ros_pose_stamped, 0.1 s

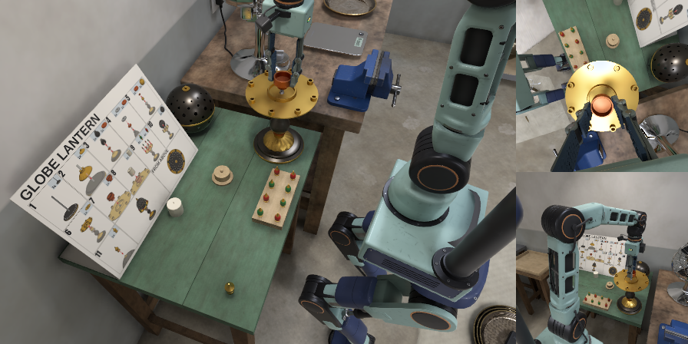R 426 -86 259, 0 1 -100, 100 7 0, 45. Camera 136 575 799, 29 -54 -79, -88 -48 0
pose: {position: {x: 0.4258, y: -0.0863, z: 0.2586}, orientation: {x: -0.683, y: -0.731, z: -0.004, w: 0.002}}
gripper: {position: 0.0446}

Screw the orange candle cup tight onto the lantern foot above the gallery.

pose: {position: {x: 0.4258, y: -0.0863, z: 0.2546}, orientation: {x: -0.683, y: -0.731, z: -0.002, w: -0.002}}
gripper: {position: 0.0351}
